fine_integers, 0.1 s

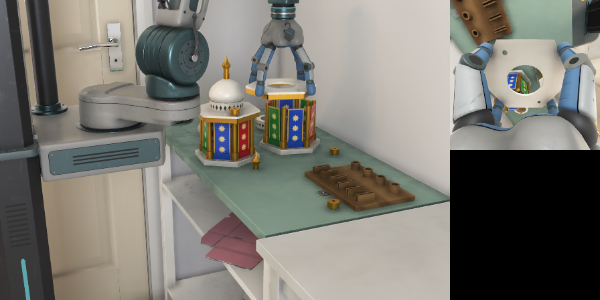R 491 23 974, -1 0 -100, -46 89 0, 156, tips 0 -87 158, 88 0 158, 0 88 158, -88 0 158. Base. Camera -173 -1286 1304, 34 88 -33, 93 -37 -1
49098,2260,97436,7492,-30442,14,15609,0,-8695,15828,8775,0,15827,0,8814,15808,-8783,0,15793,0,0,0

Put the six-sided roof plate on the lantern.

52278,6524,97527,8022,-30307,17,14116,0,-7707,16075,7063,0,16209,0,7067,16209,-7022,0,16197,11,0,-3
